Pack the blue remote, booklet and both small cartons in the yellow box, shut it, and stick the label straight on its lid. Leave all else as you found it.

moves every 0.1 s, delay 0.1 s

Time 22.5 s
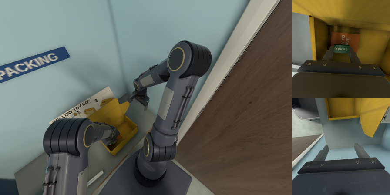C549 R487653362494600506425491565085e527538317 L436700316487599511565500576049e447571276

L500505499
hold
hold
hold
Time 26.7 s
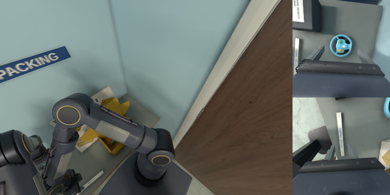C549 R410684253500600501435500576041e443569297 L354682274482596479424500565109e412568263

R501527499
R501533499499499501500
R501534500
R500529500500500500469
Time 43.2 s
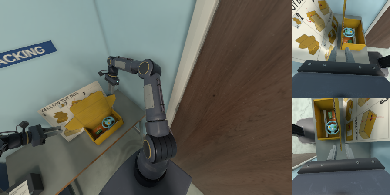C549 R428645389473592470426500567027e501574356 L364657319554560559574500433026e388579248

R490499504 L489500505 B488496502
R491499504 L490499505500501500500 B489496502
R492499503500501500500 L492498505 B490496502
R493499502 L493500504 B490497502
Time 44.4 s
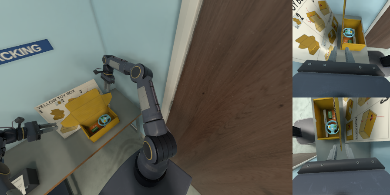C549 R419645394473592471427500568027e492580357 L355657324555560559573500432026e384592250

hold
L501499499
hold
hold
R500506496 L506504503
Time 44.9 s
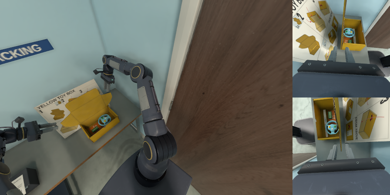C549 R420645394473592471427500568027e492580357 L355657324555560559573500432026e384592250

R499512494 L512509508
R497518493 L516514512
R495520493500500500473 L516515513500500500474
R495519493 L515514513
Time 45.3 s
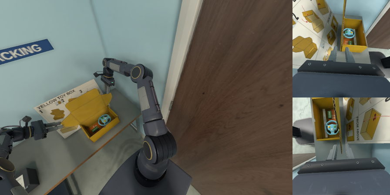C549 R418651392473592471427500568027e492581358 L359661328555560558573500432026e385592252

R496515493 L513511511
R498508496 L508507506
hold
hold
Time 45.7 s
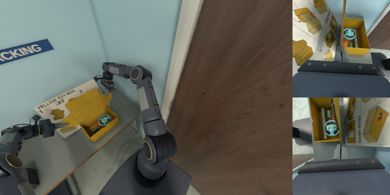C549 R417656390474592471427500568002e491583358 L363665332555560558573500432003e387594255

hold
hold
R500500498500502500500 L501499499500499501500
R502500497500507500500 L502499497500494501500
R503500495500512500500 L504499496500488501500
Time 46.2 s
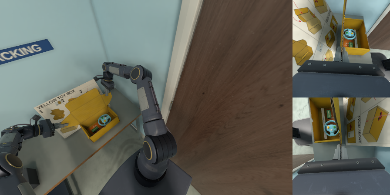C549 R417656390473592472428500569002e491583358 L363665332554560559574500433002e387594255

R505500493500517500500 L507499495500482500500
R505500492500521500500 L508499494500479500500
R505500491500524500500 L510499495500476500500
R504500490500526500500 L511499495500474500500
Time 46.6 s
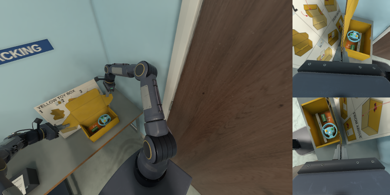C549 R419656388466592480448500585002e497577357 L366665331536560571589500454002e390580252

R503500489500529500500 L513499496500472500500
R503500488500529499500 L513498497500472500500
R502499489500526499500 L512498498500475500500e502483484
R501499491500522499500 L511499499500478499500
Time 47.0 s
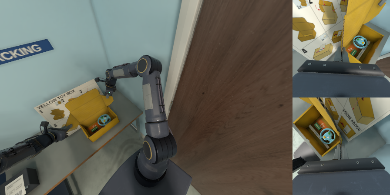C549 R420656385461592495486500599002e501566351 L370665329505560580600500493002e395567246

R500500492500520499500 L511500500500481499500e518490510
R501500491501520501500 L512501500501481500500e541489533
R502501490502521502500 L513501501502480502500e558492546
R502501489502521503500 L513502502503479502500e563499545
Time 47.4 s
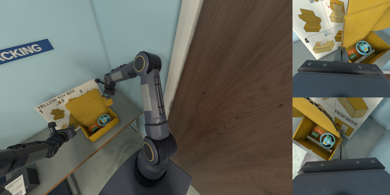C549 R420657381460591507515499599002e499559345 L375666329481559579597501523002e404562250

R502503487503523505500 L513503502505477503500e568508544
R502504485504525507500 L514504502506476504500
R503506483504526509500 L514505503508475505500
R503507484504524510500 L513506503509477505500
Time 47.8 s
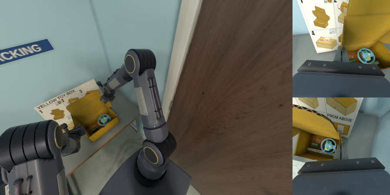C549 R421658376458587526548497588002e492550334 L380667330452551572584503555002e432564269

R503508484504522511500 L512507502511479505500
R503508486504518511500 L511507501511483505500
R504508488505513511500 L509507499511487506500
R505509490506508510500 L507507498510492507500
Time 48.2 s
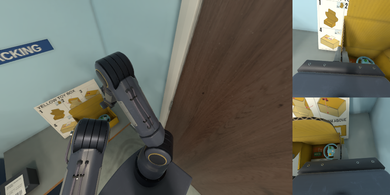C549 R422660371454576546572501570002e474546316 L384670331428535561564498577002e457578279

R506509492506504509500 L505506497508498508500
R506508493506501507500 L503506496506501508500e496522508
R505507494505500506500 L501505495504503508500e491517507
R504506495504500504500 L500504495502506507500e494518506
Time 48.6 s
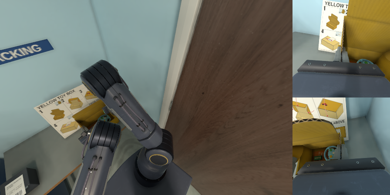C549 R424663368447565555574504567002e464551311 L386673329424519562563496578002e463590283

R503505496502501503500 L500502496501505505500
L500500497
hold
hold
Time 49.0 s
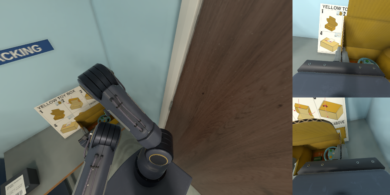C549 R425665368445561557575505566002e461554312 L386674328427514567567499574002e462595285

R500501498499500499524
hold
hold
hold
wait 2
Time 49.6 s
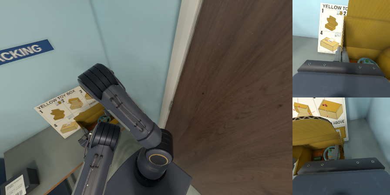C549 R425665368445561557575505566022e461554312 L386674328427515567567498574002e462594285

R500499499
hold
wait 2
R502497497
R507492492
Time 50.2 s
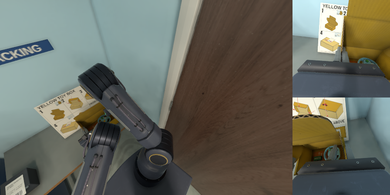C549 R425665367445562557575505566026e461553312 L386674328427515566567499574002e462594285

R513483484500498499500
R518472476501495497500
R518462471501489493515
R509456469500480487500
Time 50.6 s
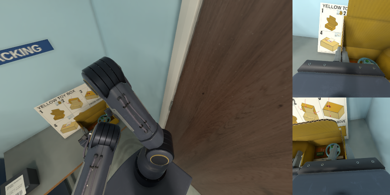C549 R431657360445563554571502570026e468547308 L386674328427515566567499574002e462594284

R498454471500473482527 L500499499500500501500
R491457476500470480500
R485460482501469479518 L500500499
R480463489502470480500e539504520
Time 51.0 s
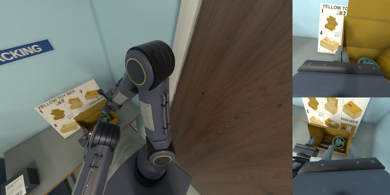C549 R430639350445577533539489591060e500533304 L386674329427515567567499574002e461594285

R474466491502469480506
R468473490500469480500
R465478494500469480500
R462485497500469480500
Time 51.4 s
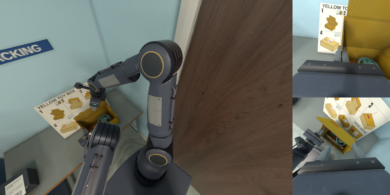C549 R418626346459590513492482598070e507535310 L386674328427515567567499574002e462594285

R461493499501469480500
R459504502501470480500
R461515503501471481500
R466529504501474483500
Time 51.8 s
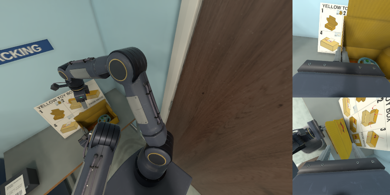C549 R402625347484599501446490584070e484542317 L386674328427515567567499574002e462594285

R478535502501480487500
R494533496501489493500
R507526491501496498500
R514523487
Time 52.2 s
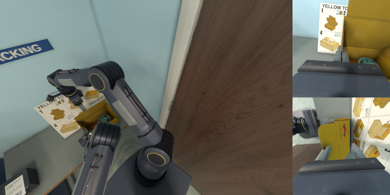C549 R395639347500600500427500568070e465555320 L387674328427515567567499574002e462594284

R514525487
R510529490
R505531495
R500532500
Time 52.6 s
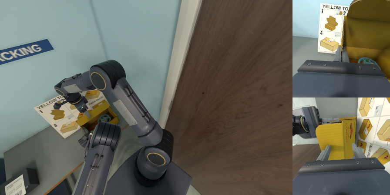C549 R399649342501600500427500568070e466554320 L386674328427514567567499574002e462595285

R497529503500500501473
R497523503499500500500
R498516502499501499500
hold
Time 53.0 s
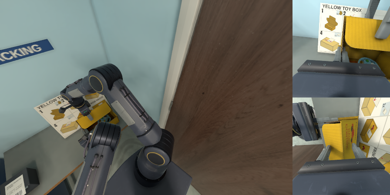C549 R398659343501600499426502568070e462559323 L386674328427514567567499574002e462595285

R500503499500500500500
hold
hold
R502500497
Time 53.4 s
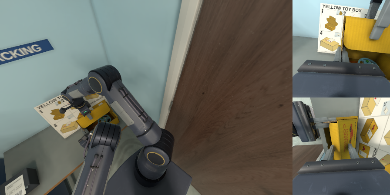C549 R398661344501600499427502568045e461561323 L387674328427514567567498574002e462594284

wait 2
L499499500500500500518
hold
L498499500499499501500
hold
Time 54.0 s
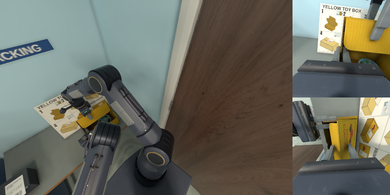C549 R398661344502600499427502568044e461561323 L386674328427514567567498574017e462594284

hold
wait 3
L503499496
L509498491
L514496483
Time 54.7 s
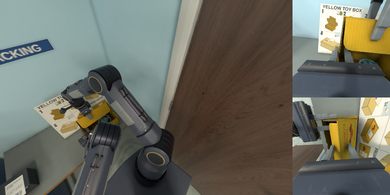C549 R398661344502600498427502568044e461561323 L387674328426514566567500574020e463594284

L515495474e504492497
L507495467501500499500e495493499
L487498463503499497500e483500503
R501501498501500501500 L471500458506498493500e470504505
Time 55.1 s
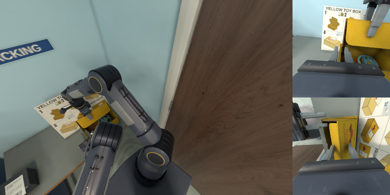C549 R398661344502600498427502568044e461561323 L391672319427514566567499574020e464591283

R504504497504500504500 L464501453510496488500e457505504
R506509494508500508500 L464501451514495484503e449503502
R509514492513500512500e506481479 L465501450517494481500e442502498
R511517491516500515500e502480471 L465502448519493478500e435502493
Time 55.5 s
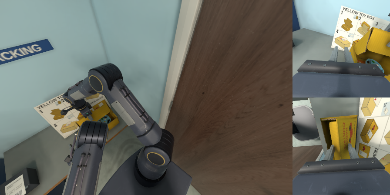C549 R399662342496600503427495568044e463558322 L379672301426517565562479576020e448592285

R511520490516500516500e494484462 L465502447520493476500e432501487
R510521490516500517500 L466503448521493476500e431501481
R509523491515500516500 L466503449521492475500e431500472
R507520492514500514528 L467502449521492475500e435498466
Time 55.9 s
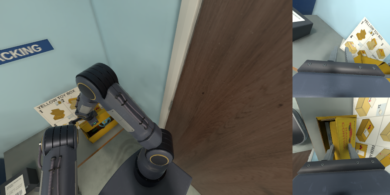C549 R403670339473593525432463564044e461551306 L364674279426523563541441569023e421593280

R505515495512500511500 L468502448521493476500e437498460
R504509496507500507500 L469502448521493476500e442499455
R504505497500500499500 L470501449519494478500e450498453
R506504496494500493500 L471500450518494479500e457497452
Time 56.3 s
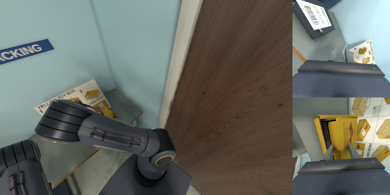C549 R406676337458582539440443556055e448559280 L352675258428530563508414550023e396592264

R506503495489500489500 L473500453515495482500e465498454
R507501495488500487500 L476499458512496485500e473499460
R507501495488500487500 L482499467508497490500e482500471
R507505495490499489500 L490499481505498494500e491501484
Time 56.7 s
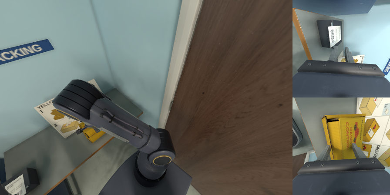C549 R408677335470591528434459562072e455554297 L340675238432534565481406528023e380592245

R506510496493499493500 L495499491
R505514497496500496500
R504515497
R503514498
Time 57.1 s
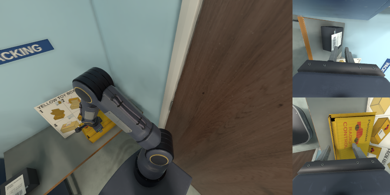C549 R410681333480596519429473565072e458556310 L337675233433534566475406523023e378592240

R502513499
R502510499
hold
hold
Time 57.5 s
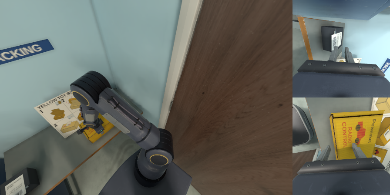C549 R410686333481596518429473566072e455559310 L337675233433534565475406524023e378592240

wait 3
L502499501
hold
L502499501
hold
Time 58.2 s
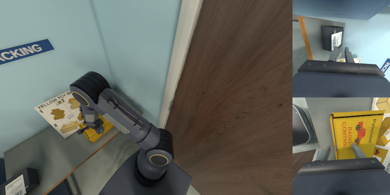C549 R410686333481596519430473566072e454559309 L337675233433534565475406524023e378592240

hold
R504492502 L501506501503500504500
R507483505 L500514501507500508500
R513473514 L498521502511500511500
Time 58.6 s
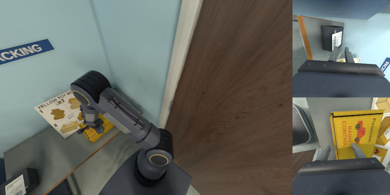C549 R411684333481596518429473566072e455558310 L337677234432530566479405521023e377593240

R521469523 L497523503512501512500
R528469534 L495518507510500510500
R532472543e526491517 L491510510505500506477e498520498
R535474549e550491533 L489504512502500502500e502507505
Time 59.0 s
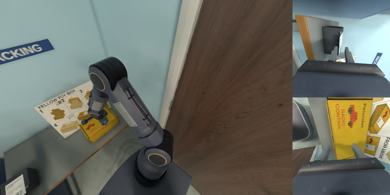C549 R420672345481596518429474566072e469550317 L335686236429510570493400507023e371611233

R535474551e557496537 L490502511
R537474555e554498529 L495500507
R534474551e541498518 L498498502
R532477547e535500514
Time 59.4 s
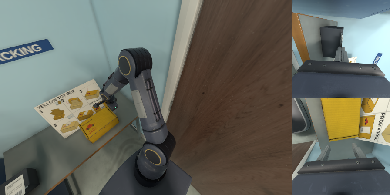C549 R434661366481596518429474566072e489547328 L331687239429509570494400506000e372612234

R528480542e527501510
R523483534500500500500e519501507
R515489522 L500498500
R508495510 L500491500
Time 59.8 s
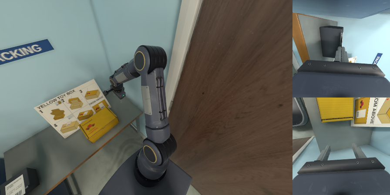C549 R444654382481597518429474566072e501547333 L331687239429509570494400506000e372612234

R503498503 L501481501
R501499499 L507473507
L515471516499500500500
L524476530498500498500e517469524
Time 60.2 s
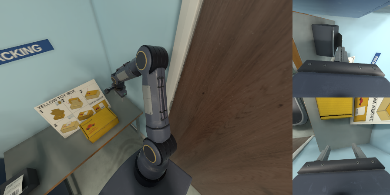C549 R445653384481597518429474566072e503547333 L333679241429509570494400506000e373606235

L530484539497499497500e522471530
L534490543496499496500e526473532
L535492544496499496500e528473530
L535493544495499495500e530472526
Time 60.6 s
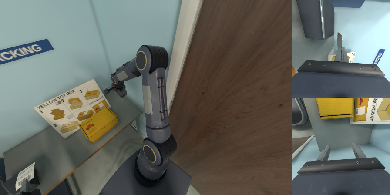C549 R445653384481597518429474566072e503547333 L344672257429516568489401511000e381593246

L535493544495499495500e532472524
L534494543496500496500e532475522
L534495543497500496500e533478520
L535494544498500497500e534480519
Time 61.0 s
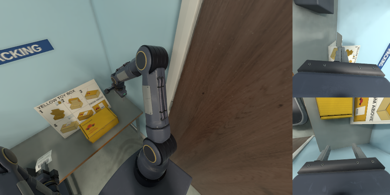C549 R445653384481597518429474566072e503547333 L358670276429524566483403517000e394582257

L536493545499500498500e534483517
L535493545499500499500e533487516
L534494544e532489515
L534494543e531492514
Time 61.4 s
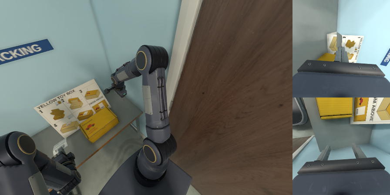C549 R445653384481597518429474566072e503547333 L372667295430527565480404519000e408574264

L534495544e530494512
L534495545e529496511
L532497544e527500511
L533499545e526504513
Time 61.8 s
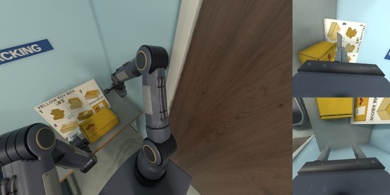C549 R445653384481597518429474566072e503547333 L386666314430528565480404519000e420572270

L533502544e525508513
L534503543
L535504543
L534504541
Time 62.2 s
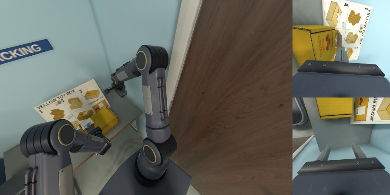C549 R445653384481597518429474566072e503547333 L400667333429527565480404519000e431574275

L532505538
L525505529
L518503520
L509502510
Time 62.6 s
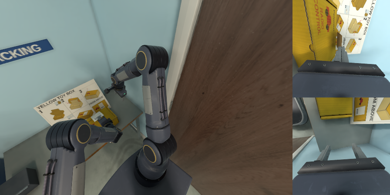C549 R445653383481597518429474566072e502547333 L411669348429528565480404519000e439581280

hold
hold
hold
hold
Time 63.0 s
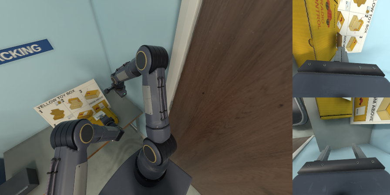C549 R445653383481597518429474566072e502547333 L413670350430528566480404519000e441582281

hold
L499499498
L499499497
hold
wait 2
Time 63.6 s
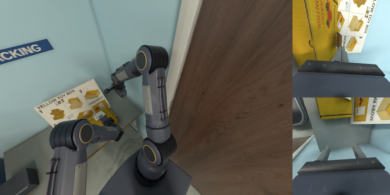C549 R445653383481597518429474566072e502547333 L412670349430528566480404519000e440582281

L502500492500500499500
L503503486499499498500
L503510486496500496500
L503517492495500494500
L502518496495500494500
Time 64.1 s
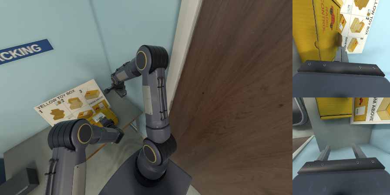C549 R445653383481597518429474566072e502547333 L413672345430531565477405521000e440581280

L502516497495500494500
L502513496495500495500
L503511497495500495514
L502506498
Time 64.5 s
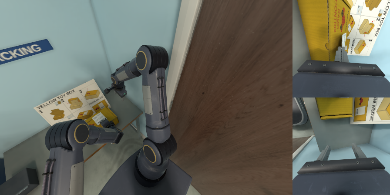C549 R445653383481597518429474566072e502547333 L414679344433542562469409528000e437583280

hold
hold
hold
L500500498
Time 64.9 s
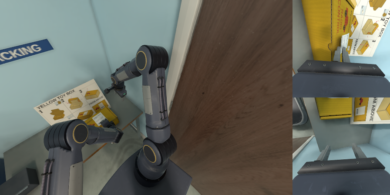C549 R445653383481597518429474566072e502547333 L415680344434545561467411530013e436583280

hold
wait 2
L500499498
L499498499
L499496500
